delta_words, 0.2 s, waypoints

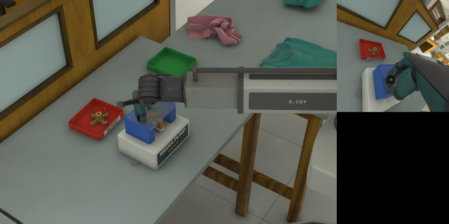R -108 1161 1256, 0 100 0, -22 0 98, 23, tips 13 28 122, 25 65 123, 5 65 122, -8 28 67, -17 31 57. Base. Camera 1337, -1 67 74, 100 2 0

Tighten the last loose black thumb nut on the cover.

R right 0 tipaway 0 open 5t501497499i500504500m500504500r500500501l500499501 B500500500
